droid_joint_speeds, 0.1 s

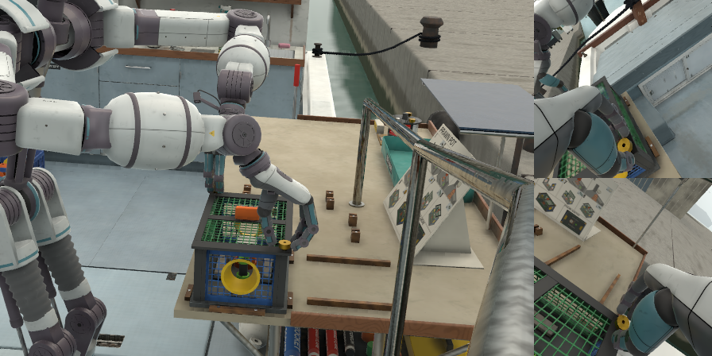R joints 93 60 -90 99 67 -52 30, 750 -308 1051, -2 -1 -100, 96 28 -2, 28, tips 21 34 153, 30 82 155, 5 82 154. L joints 101 39 -101 119 85 -44 -2, 514 -51 1054, 0 1 -100, -15 99 1, 27, tips 21 -34 153, 30 -82 155, 5 -82 155. Torso joints 552. Base. Camera 1020 -1632 1659, -22 92 -33, 97 25 6

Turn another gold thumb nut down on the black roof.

[-0.04, -0.06, 0.08, -0.37, 1.20, 0.06, -2.02, 0.77, 0.000, 0.000, 0.000, 0.000, 0.000, 0.000, 0.000, 0.000, 0.000, -0.45, 0.03, 0.47, 0.24, -1.06, -0.57, 1.41, 0.77, 0.000, 0.000, 0.000, 0.000, 0.000, 0.000, 0.000, 0.000, 0.000, 0.000, 0.000, 0.000, 0.00]
